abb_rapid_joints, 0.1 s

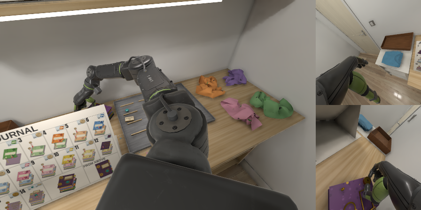R joints 74 62 -94 52 132 -53 -71, 540 -475 70, 0 0 -100, 73 68 0, 10, tips 16 30 107, 18 65 108, 6 45 69, -10 42 61, -21 40 56. L joints 126 43 -82 87 89 -98 44, 498 221 524, 0 0 -100, -100 0 0, 96, tips 15 12 123, 21 -106 124, 4 -106 125, -13 -107 122, -28 -104 102. Torso joints 450. Base. Head -75 45. Camera 45 -80 622, 18 -69 -70, -97 -26 0
T_ROB_R: MoveAbsJ [74.2,61.5,-94.1,52.2,132.0,-53.0,-71.0], vmax, fine, tool0;
T_ROB_R: g_MoveTo 10.3;
T_ROB_R: Set_thumb [16.2,29.5,107.2];
T_ROB_R: Set_index [18.2,64.7,108.0];
T_ROB_R: Set_middle [6.2,45.0,69.0];
T_ROB_R: Set_ring [-10.2,42.3,61.4];
T_ROB_R: Set_little [-21.3,40.4,55.8];
T_ROB_L: MoveAbsJ [126.1,43.5,-81.5,87.2,89.0,-97.8,43.7], vmax, fine, tool0;
T_ROB_L: g_MoveTo 96.0;
T_ROB_L: Set_thumb [15.0,12.0,123.1];
T_ROB_L: Set_index [21.1,-105.6,124.2];
T_ROB_L: Set_middle [4.0,-106.2,125.3];
T_ROB_L: Set_ring [-12.5,-106.9,121.5];
T_ROB_L: Set_little [-28.1,-104.4,102.2];
Set_torso [449.6];
Set_base [0.0,0.0,0.0];
Set_head [-75.0,44.7];

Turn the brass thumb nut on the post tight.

T_ROB_R: MoveAbsJ [74.2,61.6,-94.2,52.4,132.0,-52.8,-70.9], vmax, fine, tool0;
T_ROB_R: g_MoveTo 14.8;
T_ROB_R: Set_thumb [16.6,27.1,106.4];
T_ROB_R: Set_index [17.5,68.0,107.3];
T_ROB_R: Set_middle [6.2,45.0,68.2];
T_ROB_R: Set_ring [-10.2,42.2,61.3];
T_ROB_R: Set_little [-20.9,40.5,55.9];
T_ROB_L: MoveAbsJ [126.1,43.5,-81.5,87.3,89.0,-97.8,43.7], vmax, fine, tool0;
Set_base [0.1,0.0,0.0];
